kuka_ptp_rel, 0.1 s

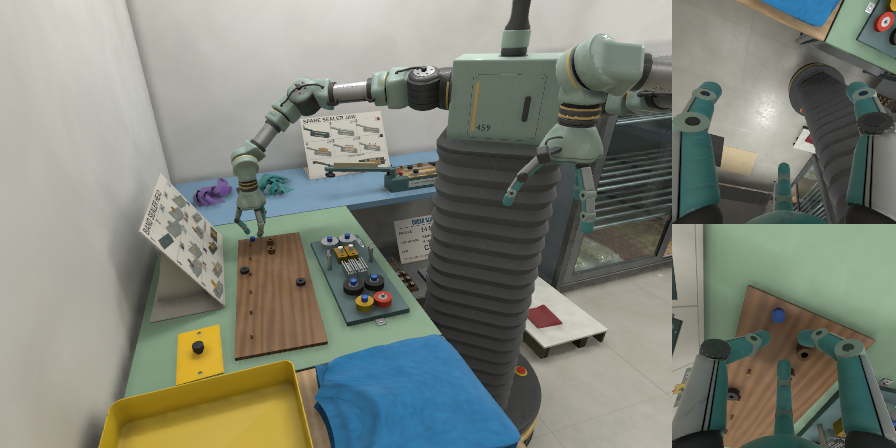R joints 69 87 -115 64 -82 58 14, 248 -718 62, -1 1 -100, -48 88 1, 37, tips 0 -27 147, 23 13 146, -23 13 147. L joints 100 33 -84 113 -119 120 -50, 435 122 361, 0 0 -100, 0 -100 0, 142, tips 0 82 147, 71 -41 147, -71 -41 147. Torso joints 497. Base. Camera 1192 28 674, -80 -38 -46, -41 91 -4

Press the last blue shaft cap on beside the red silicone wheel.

R: PTP_REL {A1 0.83, A2 -1.12, A3 -3.03, A4 -2.14, A5 3.56, A6 -0.68, A7 -2.22}
R: GRIP(37.6)
